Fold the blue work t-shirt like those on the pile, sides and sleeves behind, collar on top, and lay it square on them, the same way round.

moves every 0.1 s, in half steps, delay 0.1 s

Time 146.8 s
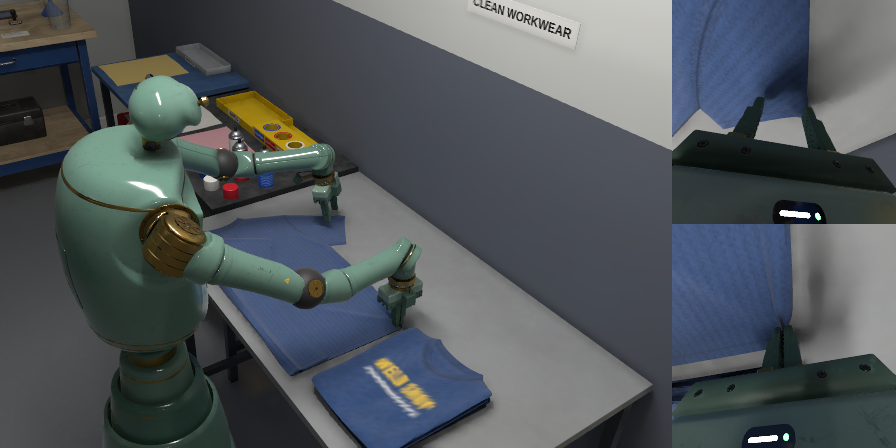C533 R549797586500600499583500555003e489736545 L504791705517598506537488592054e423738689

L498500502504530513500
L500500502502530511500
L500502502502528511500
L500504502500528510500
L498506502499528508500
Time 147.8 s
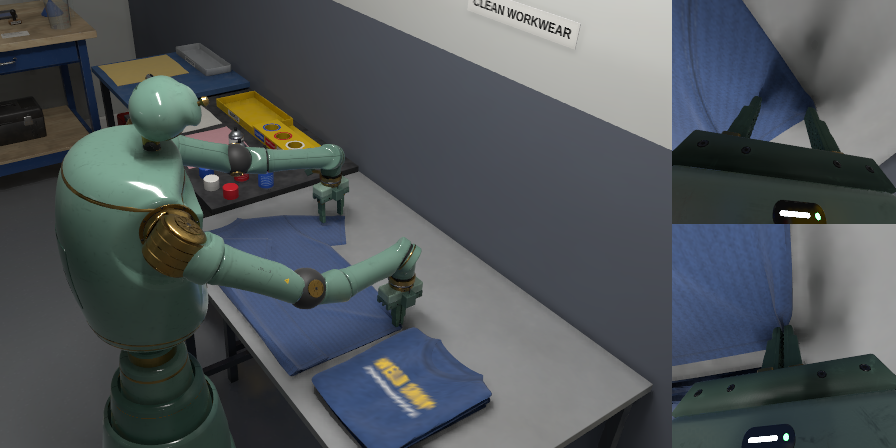C533 R549797586500600499583500555003e489736545 L504794707503600501579497562060e433731684

L500504500500512502500
hold
hold
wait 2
L498502500500502500500
L498504500500502502500
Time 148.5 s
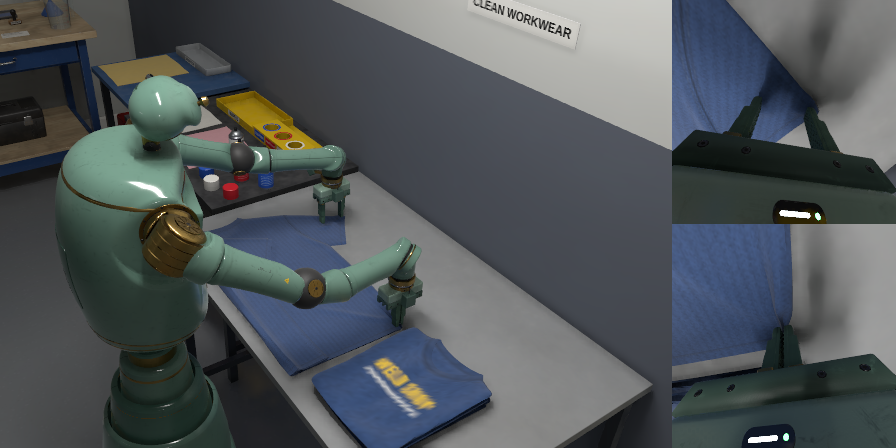C533 R549797586500600499583500555003e489736545 L504795707502600501583498556060e435730683

L500506500
L502506500
L500506500
L498506500
L498506500
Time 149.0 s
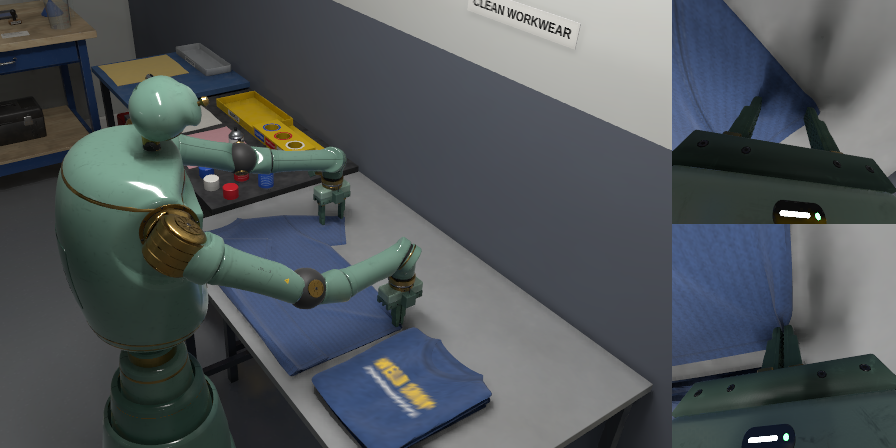C533 R549797586500600499583500555003e489736545 L504797707501600501583499555060e437729681

L500506500
L500506500
hold
L498506500500500500497
L498506498
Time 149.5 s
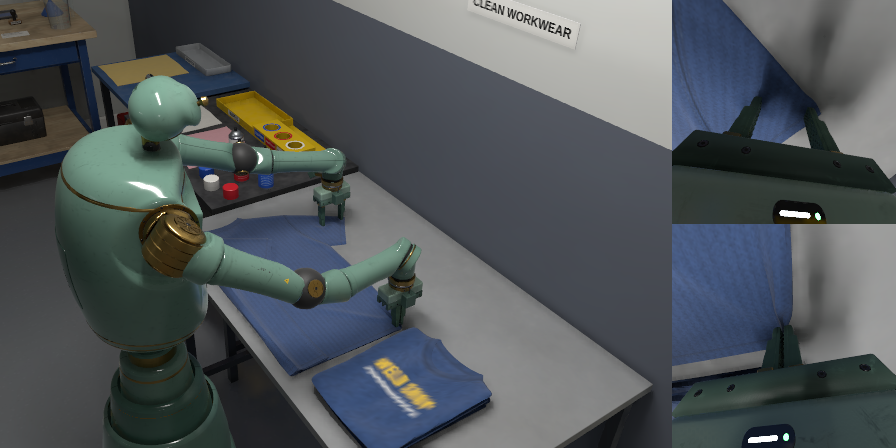C533 R548797586500600500583500555003e489736545 L504798707501600501584499555060e437729681

L496506497500500500496
L494506497
L494506497500500500496
L494506497
L494508497500500500496
